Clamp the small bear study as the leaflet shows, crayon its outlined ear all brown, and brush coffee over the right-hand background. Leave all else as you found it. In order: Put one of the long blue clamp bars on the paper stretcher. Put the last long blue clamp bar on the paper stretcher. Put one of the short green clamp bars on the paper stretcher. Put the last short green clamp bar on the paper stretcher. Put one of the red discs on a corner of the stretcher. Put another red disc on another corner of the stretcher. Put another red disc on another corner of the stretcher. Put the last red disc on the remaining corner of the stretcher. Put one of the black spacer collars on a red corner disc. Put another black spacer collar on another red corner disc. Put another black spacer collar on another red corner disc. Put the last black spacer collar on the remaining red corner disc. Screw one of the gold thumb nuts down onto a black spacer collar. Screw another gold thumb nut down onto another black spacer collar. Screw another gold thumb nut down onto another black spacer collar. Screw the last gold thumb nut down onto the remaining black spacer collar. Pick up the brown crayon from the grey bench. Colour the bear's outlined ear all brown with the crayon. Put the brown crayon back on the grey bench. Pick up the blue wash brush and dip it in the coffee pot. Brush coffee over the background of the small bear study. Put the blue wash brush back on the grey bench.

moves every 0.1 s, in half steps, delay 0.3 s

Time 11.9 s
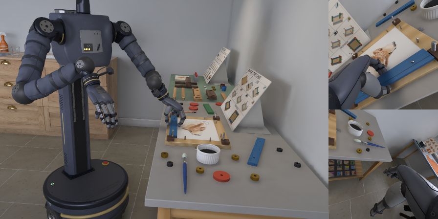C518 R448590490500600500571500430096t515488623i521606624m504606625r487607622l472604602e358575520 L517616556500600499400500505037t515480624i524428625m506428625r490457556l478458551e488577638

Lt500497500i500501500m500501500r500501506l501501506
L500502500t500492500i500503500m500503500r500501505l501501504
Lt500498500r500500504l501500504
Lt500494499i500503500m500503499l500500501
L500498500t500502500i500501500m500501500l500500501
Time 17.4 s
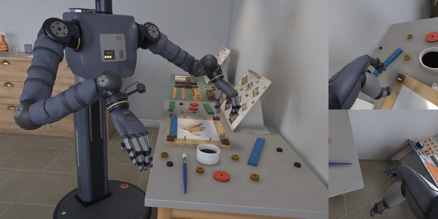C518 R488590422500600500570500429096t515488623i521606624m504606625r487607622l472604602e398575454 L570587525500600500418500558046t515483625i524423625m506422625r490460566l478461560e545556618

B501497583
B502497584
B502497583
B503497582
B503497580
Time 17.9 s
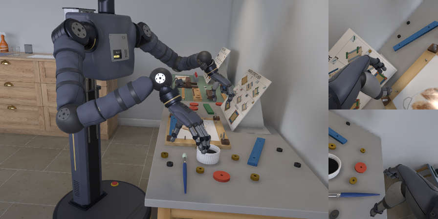C518 R528590449500600500589500454096t515488623i521606624m504606625r487607622l472604602e433575451 L575587571500600500404500530046t515483625i524423625m506422625r490460566l478461560e521556653

B503497577
R498500499 B502497574
B502496570
B502496564
B502496560
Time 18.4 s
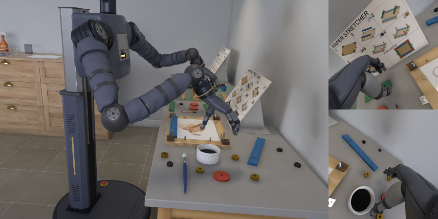C518 R557590484500600500598500483096t515488623i521606624m504606625r487607622l472604602e466575458 L565587615500600500400500500046t515483625i524423625m506422625r490460566l478461560e490556677

B502496555
B501496549
R499500497 L501500498 B501496542
B501496535
B501496529
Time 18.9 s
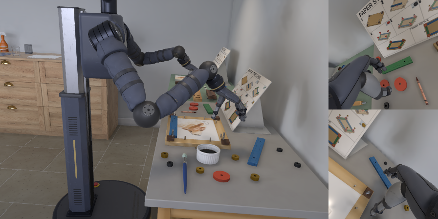C518 R572590517500600500600500506096t515488623i521606624m504606625r487607622l472604602e490575470 L549587647500600500403500476046t515483625i524423625m506422625r490460566l478461560e462556689

B500496523
B500496515
R499498497 L501498498 B500496507
hold
hold
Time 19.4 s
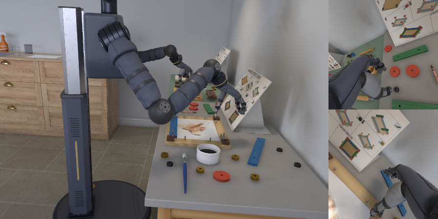C518 R576590535500600500598500518096t515488623i521606624m504606625r487607622l472604602e501575479 L538587660500600500406500465046t515483625i524423625m506422625r490460566l478461560e445556692

hold
hold
L500502500 B500500500
R500512500e500512500 L500510500e500512500
R500528500e500528500 L500528500e500528500
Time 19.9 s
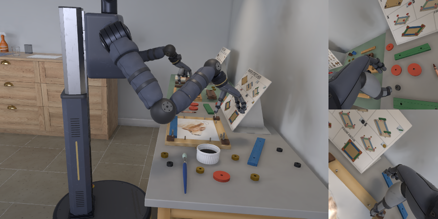C518 R577590537500600500598500520096t515488623i521606624m504606625r487607622l472604602e503575480 L537586663500600500407500463046t515483625i524423625m506422625r490460566l478461560e444556692

R500544500e500540500 L500542500e498540499
R500548500e497544501 L500548500e498544499
R500548500e496544500 L500550500e498544499
R500542500e500542500 L500542500e500540500
R500530500e504538500 L500528500e503538502
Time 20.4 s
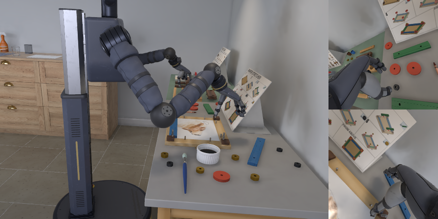C518 R577594538500600500598500520096t515488623i521606624m504606625r487607622l472604602e503580480 L537591663500600500407500463046t515483625i524423625m506422625r490460566l478461560e444562692

hold
R500500500
hold
R498502499
hold
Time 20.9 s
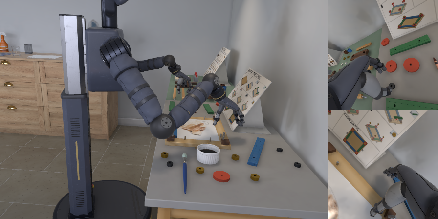C518 R577605538500600500598500520096t515488623i521606624m504606625r487607622l472604602e503590480 L537601663500600500407500463046t515483625i524423625m506422625r490460566l478461560e445572692

L500502500
Rr500498500
Ri501500500m501500500r500475500l501490505
Ri502500500m502500500r501445484l504460505
Ri502500500r502441459l507438483
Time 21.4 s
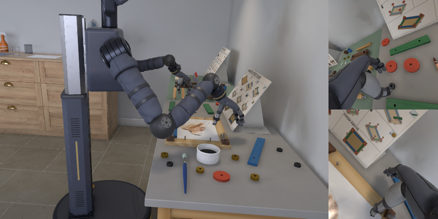C518 R577605538500600500598500520096t515488623i521606624m504606625r487607622l472604602e502590480 L537601663500600500407500463046t515483625i524423625m506422625r490460566l478461560e444571692

Rr502463446l506449456
Rr501488463l503476456
Rr501499485l500498474
Rr501500496l500500494
R506500494500504500500t500505501i501492501m500495500l500501497
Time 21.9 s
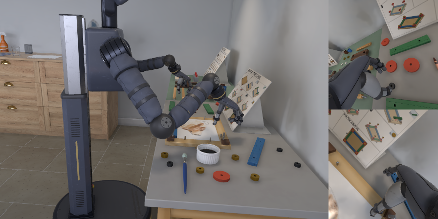C518 R577605538500600500598500520096t515488623i523606624m506606625r489541583l478541586e502590480 L537601663500600500407500463046t515483625i524423625m506422625r490460566l478461560e444571692

R527502467500518500500t500512501i500485501m500488500r500500499
R549502438500534500500t500512501i500486501m500488500
R565506418500548500500t500513500i500489500m500488500
R575510410500554500500t500512500i500489500m500488500
R577514406500556500500t500512500i500491500m500488500
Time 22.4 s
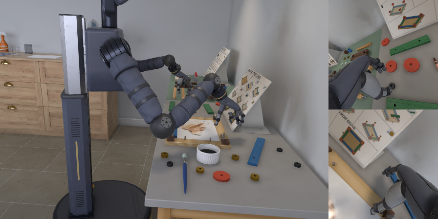C518 R578605536500600500598500518096t515491624i524600625m506603625r490540566l478539561e503589480 L537601663500600500407500463046t515483625i524423625m506422625r490460566l478461560e444571692

R572520410498552499500t500506500i500496500m500495500
R556530429498542499500t500504500i500498500m500496500
R539532451499530497500t500507500i500496500m500497500r500500499l501500499
R521520477t500501500i500499500r500500499
R506506494t500507499i500496499m500496499
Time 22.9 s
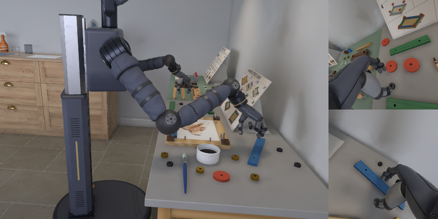C518 R599608511499600500595501468055t515511624i523581626m506583625r490540566l478539560e509586482 L537601663501600500407500463046t515483625i524423625m506422625r490460566l478461560e444571692

R500500500500500500500t500498500i500502500m501500500r500500501
Rr500500501
hold
R499504502
R499518502
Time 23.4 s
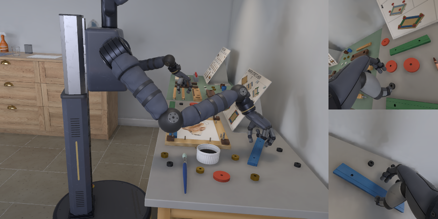C518 R604613505500600500590500456046t515517624i523578625m506579625r490540566l479539559e510585484 L537601663500600500407500463046t515483625i524423625m506422625r490460566l478461560e444571692

R499532502
R500538500498502499500
R500532500
R500518500500500500500
R500506500
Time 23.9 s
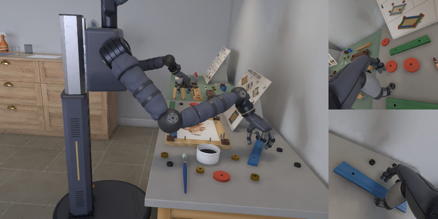C518 R604616505500600500590500456051t515514624i523581626m507580625r490540566l479539559e509586485 L537601663500600500407500463046t515483625i524423625m506422625r490460566l478461560e444571692

hold
hold
Rt500505500i500495500m500495500
hold
Rt500505500i500495500m500495500
Rt500504500i500494500m500495500
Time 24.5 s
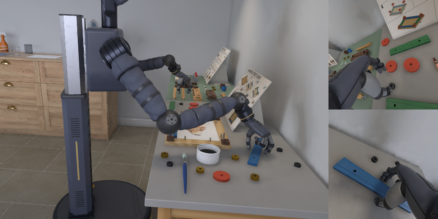C518 R604621505500600500589500455051t515514624i523580626m507580625r490540566l479539559e508587485 L537601663500600500407500463046t515483625i524423625m506422625r490460566l478461560e444571692

Rt500504500i500494500m500495500
Rt500504500i500494500m500495500
Rt500504500i500494500m500495500
Rt500499500i500499500m500498500
Rt500508499i500496499m499497499r500500499
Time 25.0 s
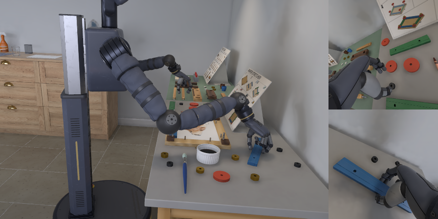C518 R604621505500600500589500455035t515521624i523571626m507572625r490540566l479539559e508587485 L537601663500600500407500463046t515483625i524423625m506422625r490460566l478461560e444571692

Rt501516496i499493497m499494497r500500497l500500498
R496492500t502522494i499490497m499492496
R478464498500496500500m500492497r500500497l501500497
R457436498500490500500i499489498m500490497r500500497e484494460
R433420507500484500500t501519495r500500497l501500498
R418418524500480500500i499488497r500500497l500500498
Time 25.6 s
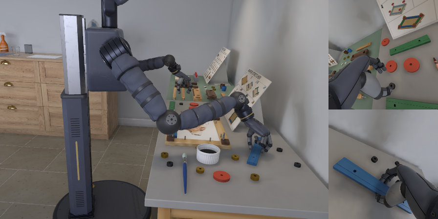C518 R603619505500600500590500455031t515523624i524569625m506569625r490540564l479539557e508587485 L537601663500600500407500463046t515483625i524423625m506422625r490460566l478461560e444571692

R416426548500476500500
R425438572501476503500r500500497l500500498
R438454593501478503500
R451470610501478503500t502520495r500501498l500501498
R462490619502480501500
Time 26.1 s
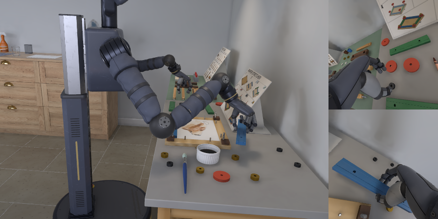C518 R584599512501600500596499471030t515523624i524568625m506569625r491540560l479539554e502587476 L537601663500600500407500463046t515483625i524423625m506422625r490460566l478461560e444571692

R473510619500482500500
R482540608500486500500r499501499l500501499e509516555
R488564591502490501500
R494570557502492501500
R496562526r500501499l500501499
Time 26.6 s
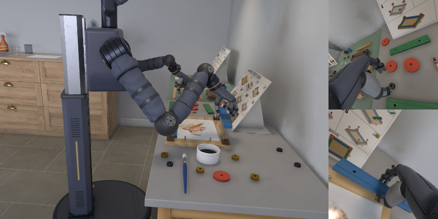C518 R573597541501600500599499489030t515523624i524568625m506569625r491541557l479540552e506590488 L537601663500600500407500463046t515483625i524423625m506422625r490460566l478461560e444571692

R499538506
hold
hold
hold
R498500499500502500500
